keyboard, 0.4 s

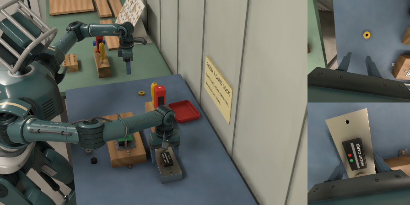R 17 1063 1202, 0 100 0, -97 0 -23, 78. L -148 956 1736, 0 100 1, 10 1 -99, 44. Base. Camera 1932, -1 55 83, 100 2 0

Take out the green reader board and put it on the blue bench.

R> r1 z18
